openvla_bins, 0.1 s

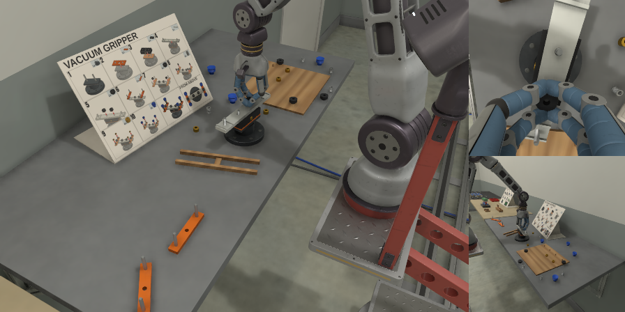R 47 -166 1183, 0 76 65, -93 -23 28, 0, tips 19 -3 145, 18 3 145, -18 3 145, -18 -3 144. Base. Camera 750, 0 -76 -65

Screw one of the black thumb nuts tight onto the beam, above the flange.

128 128 128 128 160 156 0 128 128 128 128 128 128 128 128 128 128 128 128 128 128 128
